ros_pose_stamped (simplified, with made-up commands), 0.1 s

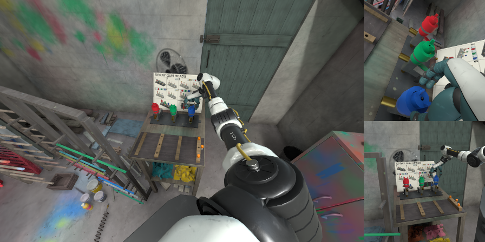R 534 -544 983, 1 0 -100, 85 53 0, 48, tips 15 16 124, 23 78 125, 6 79 125, -10 40 66, -22 39 60. Base. Head -40 45. Camera 56 -58 1538, 54 -45 -71, -64 -77 0
pose: {position: {x: 0.5339, y: -0.5443, z: 0.9832}, orientation: {x: 0.483, y: 0.876, z: 0.001, w: 0.003}}
gripper: {position: 0.0480}
thumb: {thumb_x: 0.0150, thumb_y: 0.0156, thumb_z: 0.1242}
index: {index_x: 0.0234, index_y: 0.0782, index_z: 0.1252}
middle: {middle_x: 0.0065, middle_y: 0.0789, middle_z: 0.1247}
ring: {ring_x: -0.0097, ring_y: 0.0404, ring_z: 0.0664}
little: {little_x: -0.0215, little_y: 0.0391, little_z: 0.0599}
base: {forward: 0.0000, left: 0.0000, turn_left: 0.000}
head: {pan: -0.693, tilt: 0.790}

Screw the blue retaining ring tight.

pose: {position: {x: 0.5338, y: -0.5445, z: 0.9832}, orientation: {x: 0.483, y: 0.876, z: 0.001, w: 0.003}}
gripper: {position: 0.0424}
thumb: {thumb_x: 0.0150, thumb_y: 0.0214, thumb_z: 0.1242}
index: {index_x: 0.0234, index_y: 0.0722, index_z: 0.1252}
middle: {middle_x: 0.0065, middle_y: 0.0735, middle_z: 0.1247}
ring: {ring_x: -0.0096, ring_y: 0.0406, ring_z: 0.0659}
little: {little_x: -0.0208, little_y: 0.0388, little_z: 0.0595}
base: {forward: 0.0000, left: -0.0001, turn_left: -0.001}
